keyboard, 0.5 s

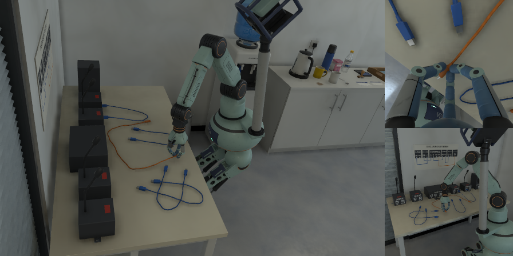R 68 1029 1332, 4 100 2, -63 1 78, 6, tips 0 -15 147, 7 6 144, -6 7 144. Base. Camera 1821, 8 54 84, 99 -14 0

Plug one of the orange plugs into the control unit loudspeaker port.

> a43 r16 w11 q18 x6
